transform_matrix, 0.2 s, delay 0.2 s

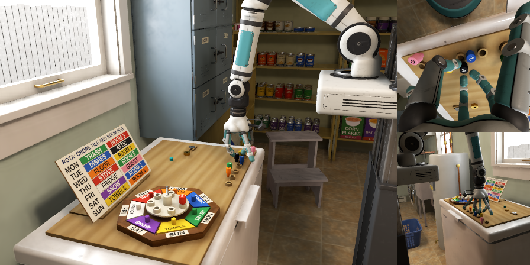R 442 -17 55, 0 0 -100, 93 38 0, 26, tips 0 -21 146, 111 -36 131, 12 17 147, -13 17 147, -113 -37 129. Base. Camera 162 1226 568, 31 -89 -32, -94 -33 -1
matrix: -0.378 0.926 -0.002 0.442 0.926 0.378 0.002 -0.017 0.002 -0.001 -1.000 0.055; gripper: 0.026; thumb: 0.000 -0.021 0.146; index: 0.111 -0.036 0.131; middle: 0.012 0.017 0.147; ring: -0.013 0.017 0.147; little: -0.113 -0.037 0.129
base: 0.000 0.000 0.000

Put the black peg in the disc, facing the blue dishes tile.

matrix: -0.378 0.926 -0.001 0.442 0.926 0.378 0.002 -0.018 0.002 0.000 -1.000 0.045; gripper: 0.001; thumb: 0.000 -0.014 0.147; index: 0.113 -0.037 0.129; middle: 0.007 0.010 0.147; ring: -0.008 0.011 0.147
